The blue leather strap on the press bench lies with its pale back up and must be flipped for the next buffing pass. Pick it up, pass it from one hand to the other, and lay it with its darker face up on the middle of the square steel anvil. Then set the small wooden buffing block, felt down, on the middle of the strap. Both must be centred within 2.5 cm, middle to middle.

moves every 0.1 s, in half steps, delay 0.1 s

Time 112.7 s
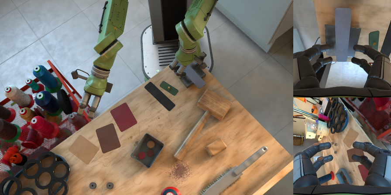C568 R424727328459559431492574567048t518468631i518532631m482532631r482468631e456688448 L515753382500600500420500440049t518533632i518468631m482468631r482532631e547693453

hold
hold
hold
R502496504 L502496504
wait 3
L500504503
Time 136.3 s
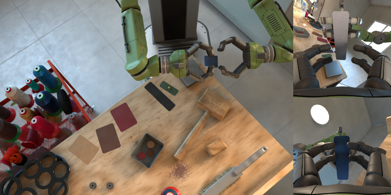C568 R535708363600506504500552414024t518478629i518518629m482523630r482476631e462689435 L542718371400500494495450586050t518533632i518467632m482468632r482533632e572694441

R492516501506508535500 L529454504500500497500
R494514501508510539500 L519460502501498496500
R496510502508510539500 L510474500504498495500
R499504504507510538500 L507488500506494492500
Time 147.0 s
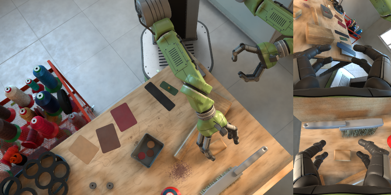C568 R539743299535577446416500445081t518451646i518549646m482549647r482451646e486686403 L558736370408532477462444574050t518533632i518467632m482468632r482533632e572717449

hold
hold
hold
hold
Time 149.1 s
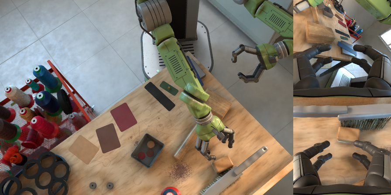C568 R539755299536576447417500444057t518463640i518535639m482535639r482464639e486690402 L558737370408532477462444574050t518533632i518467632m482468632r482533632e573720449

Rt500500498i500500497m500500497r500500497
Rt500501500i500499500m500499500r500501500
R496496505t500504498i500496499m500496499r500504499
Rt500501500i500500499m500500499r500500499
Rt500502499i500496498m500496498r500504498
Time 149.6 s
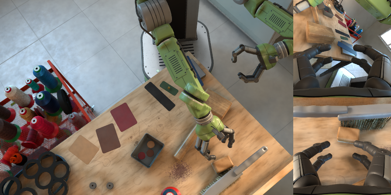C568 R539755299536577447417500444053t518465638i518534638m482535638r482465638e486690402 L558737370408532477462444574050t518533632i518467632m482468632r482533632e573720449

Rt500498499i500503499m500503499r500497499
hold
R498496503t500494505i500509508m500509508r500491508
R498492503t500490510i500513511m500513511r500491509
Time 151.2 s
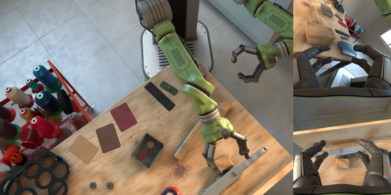C568 R543726284539553425411500454081t518451646i518549647m482549647r482451647e487688402 L558737370408532477462444574050t518533632i518467632m482468632r482533632e573720449

hold
R498502503e501504498 L499502502e501504498
R498514503e501516498 L499516502e501518498
R498532503e501530496 L499532502e501532498
R499546502e501538496 L499546502e501540498
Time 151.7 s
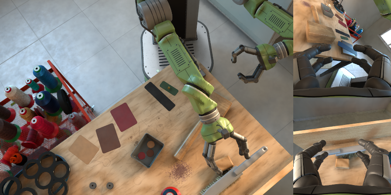C568 R543727284539553424411499454081t518451646i518549647m482549647r482451647e487690403 L558739370408533477462444574050t518533632i518467632m482468632r482533632e573721449

R497550500e501540496 L499550502e501544498
R496546502e500542497 L498546503e501544498
R498538503e501540498 L498540503e501542498
R498532503e501538498 L498534503e501540498
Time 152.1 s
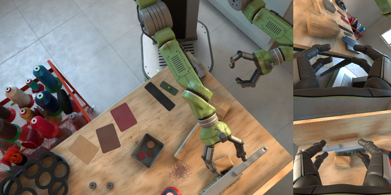C568 R543738284539553425411499454081t518451646i518549647m482549647r482451647e487699402 L558749370408532477462444574050t518533632i518467632m482468632r482533632e573731449

R498524503e501534498 L499524502e502538497
hold
hold
hold
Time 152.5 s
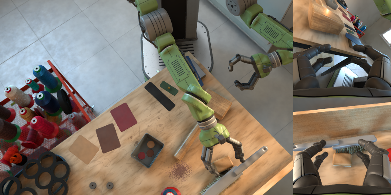C568 R543743284539553425411499454081t518451646i518549647m482549647r482451647e487706402 L558755370408532477462444574050t518533632i518467632m482468632r482533632e573738449

hold
hold
R499502502
R499504502
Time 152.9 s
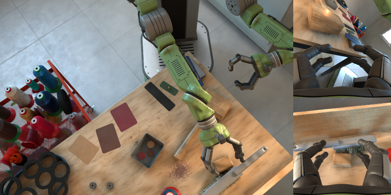C568 R543743284539553424411499454081t518451646i518549647m482549647r482451647e487706402 L558754370408532477462444574050t518533632i518467632m482468632r482533632e573738449

R499512504501500498500
R499522504
R498530503
R498534503
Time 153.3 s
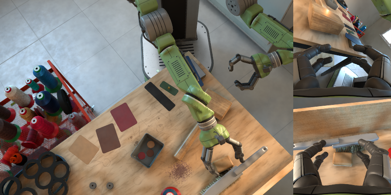C568 R543746284539553425411500454081t518451646i518549647m482549647r482451647e487706402 L558755370408532477462444574050t518533632i518467632m482468632r482533632e573738449

R498534503
R498528503t500503500i500497500m500497500r500503500
R498514503t500508495i500492495m500492495r500508495
R496508505t500512491i500488490m500488490r500512490
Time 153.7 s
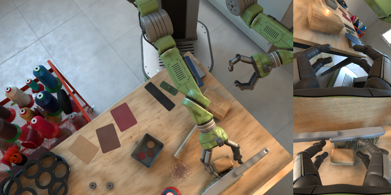C568 R543753284539553425411500454080t518452646i518548647m482548647r482452647e487706401 L558755370408532477462444574050t518533632i518467632m482468632r482533632e573738449

R498500503t500508494i500495498m500494498r500506498
Rt500503501i500494499m500493499r500507499
Rt500504504i500491500m500489500r500511500
Rt500505503i500488498m500487498r500513498
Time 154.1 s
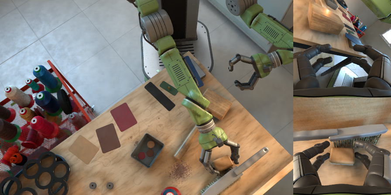C568 R543755284539553425411500454059t518463640i518538642m482540642r482460642e487707401 L558755370408532477462444574050t518533632i518467632m482468632r482533632e573738449

Rt500505500
Rm500487498
Ri500499500
hold
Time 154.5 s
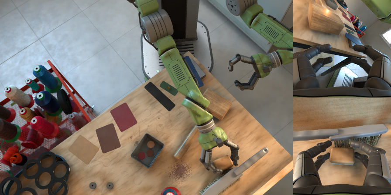C568 R543755284539553425411500454043t518468642i518527640m482539642r482461642e487707401 L558755370408532477462444574050t518533632i518467632m482468632r482533632e573738449

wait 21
R498492503
R496486505
R494466508
R488448516
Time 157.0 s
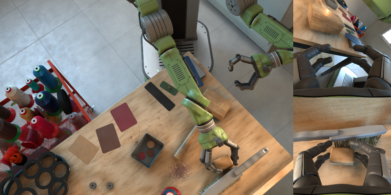C568 R543753285539553425411500454042t518468642i518527640m482539642r482461642e487707402 L558755370408532477462444574050t518533632i518467632m482468632r482533632e573738449

R485426526
R483418540
R482420557
R479434574
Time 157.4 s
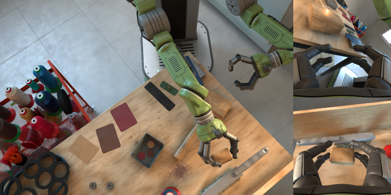C568 R540740290539553425411500454043t518468642i518527640m482539642r482461642e484711408 L558755370408532477462444574050t518533632i518467632m482468632r482533632e573738449

R479458592
R477476600
R476490605500502500500
R476496605
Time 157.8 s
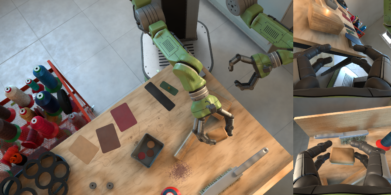C568 R536730308539553425411500454042t518468642i518527640m482539642r482461642e480719422 L558755370408532477462444574050t518533632i518467632m482468632r482533632e573738449

R478502603
R478502606e468536579
R476500605e468532579
R476500605500502500500e466526579
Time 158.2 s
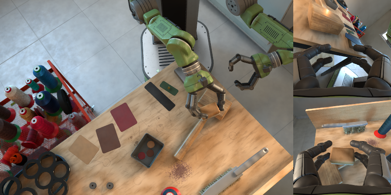C568 R531730329538553424411500455042t518468642i518527640m482539642r482461642e473727440 L558755370408532477462444574050t518533632i518467632m482468632r482533632e573738449

R476500605e463520580
R478502606e460516580
R476504605e456512579
R478508603e450508577
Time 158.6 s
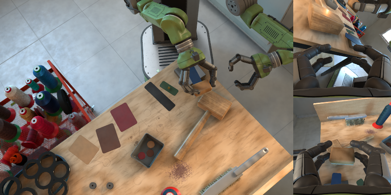C568 R526730351538552423410500456042t518468642i518527640m482539642r482461642e465732457 L558755370408532477462444574050t518533632i518467632m482468632r482533632e573738449

R478518599503502500500e445508576
R480530593e442506571
R484544575e446508559 Le500500500
R489552552
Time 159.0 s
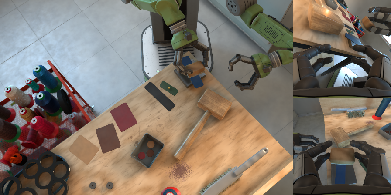C568 R521733372537553423410501457042t518468642i518527640m482539642r482461642e454734473 L558755370408532477462444574050t518533632i518467632m482468632r482533632e573738449

R492556527
R497554510
R500544503
R500532503
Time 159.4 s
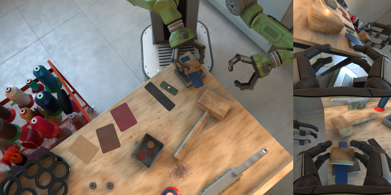C568 R520744379537553424410501457042t518468642i518527640m482539642r482461642e447735480 L558755370408532477462444574050t518533632i518467632m482468632r482533632e573738449

R499518502
R499508502
hold
hold
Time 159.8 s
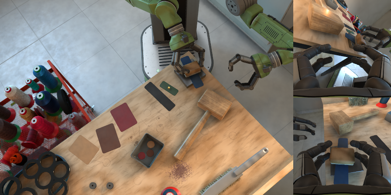C568 R520749379537553424410501457042t518468642i518527640m482539642r482461642e446736481 L558755370408533477462444574050t518533632i518467632m482468632r482533632e573738449

hold
hold
hold
R499500502
hold
R500500500
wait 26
Rt500498501i500503501m500490499r500509499
Rt500491503i500511504m500499502r500501502
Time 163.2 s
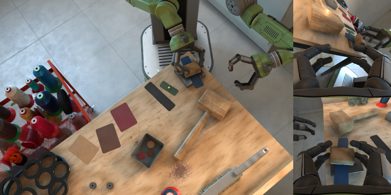C568 R520749379537553424410501457043t518468642i518527640m482539642r482461642e446736481 L558755370408533477462444574050t518533632i518467632m482468632r482533632e573738449

Rt500485504i500519506m500508504r500492504
Rt500486503i500518505m500509504r500491504
R499500502m500509503r500491503
Rm500504501r500496501
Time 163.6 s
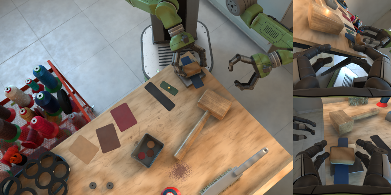C568 R520750379537553424410501457076t518453646i518546646m482547646r482453646e446736481 L558755370408533477462444574050t518533632i518467632m482468632r482533632e573738449

Rm500501500
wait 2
R499494502
R499488504t500497500i500503500m500502500r500498500
R498474506t500495500i500505500m500504500r500496500
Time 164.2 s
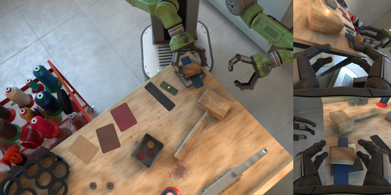C568 R520749379537553424410501457081t518452646i518548646m482549646r482451646e446736481 L558755370408533477462444574050t518533632i518467632m482468632r482533632e573738449

R497458508
R494440511
R490430513
R483424510m500501500
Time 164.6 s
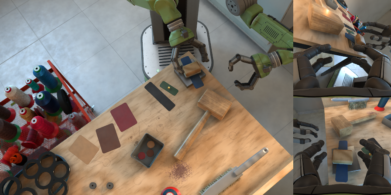C568 R520741380537553424410501457090t518447646i518553647m482552646r482447647e446734480 L558755370408532477462444574050t518533632i518467632m482468632r482533632e573738449

R470428507e510494497 Le500498500
R449438502e510500507
R432450494e512504514 Le500498500
R426464489
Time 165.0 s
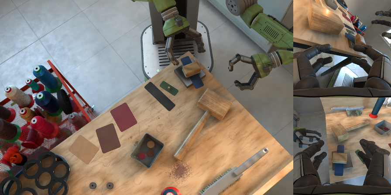C568 R513726381537553424410501457090t518447646i518553647m482553646r482447646e448733480 L558754370408532477462444574050t518533632i518467632m482468632r482533632e573738449

R430476490
R452486494
R475494496
R491496498
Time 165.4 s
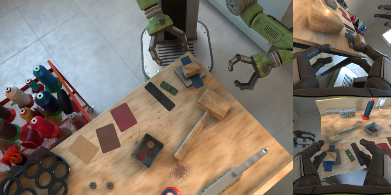C568 R500721379537553424410501457090t518447646i518553647m482553646r482447646e450732484 L558754370408532477462444574050t518533632i518467632m482468632r482533632e573737449

hold
hold
hold
hold
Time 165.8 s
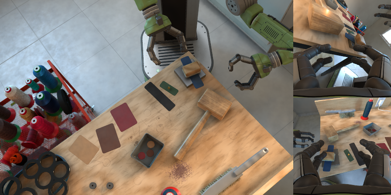C568 R499721379537553424410501457090t518447646i518553647m482553646r482447646e451732484 L558755370408533477462444574050t518533632i518467632m482468632r482533632e573737449

hold
hold
hold
hold
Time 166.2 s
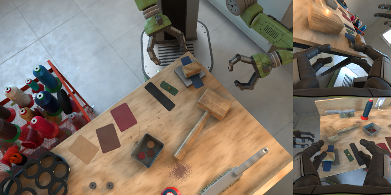C568 R499720379537553424410501457090t518447646i518553647m482553646r482447646e451732484 L558755370408533477462444574050t518533632i518467632m482468632r482533632e573737449

hold
hold
hold
hold
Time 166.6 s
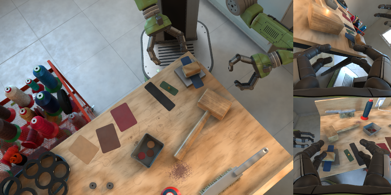C568 R499721379537553424410501457090t518447646i518553647m482553646r482447646e451732484 L558755370408533477462444574050t518533632i518467632m482468632r482533632e573737449

done
